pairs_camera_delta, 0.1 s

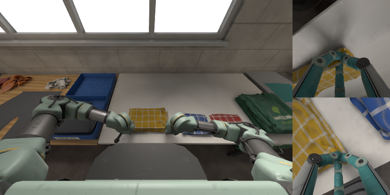R 160 217 672, 0 42 91, 35 85 -39, 1, tips 0 -7 144, -2 4 145, -14 0 145. L -117 215 671, 0 42 91, -100 -1 0, 0, tips 0 4 147, 8 -1 147, -7 -9 147. Base. Head 0 49. Camera 1502, 0 -66 -75

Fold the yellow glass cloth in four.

R: position x=+0 y=-30 z=-5 rotation rx=+3.0 ry=-0.4 rz=+0.3 grip=+21 thumb thumb_x=+0 thumb_y=+17 thumb_z=-11 index index_x=-22 index_y=-18 index_z=-23 middle middle_x=+30 middle_y=-9 middle_z=-20 | L: position x=+0 y=-30 z=-5 rotation rx=+2.7 ry=+0.3 rz=+0.8 grip=+32 thumb thumb_x=+0 thumb_y=-23 thumb_z=-16 index index_x=-32 index_y=+14 index_z=-25 middle middle_x=+28 middle_y=+22 middle_z=-25 | base forward=+0 left=+0 turn_left=+0.0
